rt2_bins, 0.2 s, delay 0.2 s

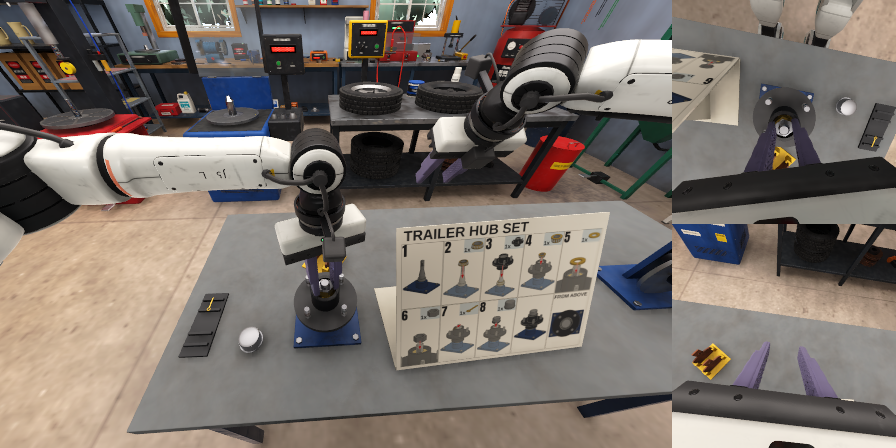R 583 -241 1082, 57 0 -82, 0 -100 0, 50. L 399 7 955, 0 0 -100, -33 94 0, 28. Base. Camera 153 -4 1337, 74 -3 -67, -5 -100 0

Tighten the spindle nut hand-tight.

0 128 128 128 128 128 128 155 128 128 128 128 128 119 213 128 128 128
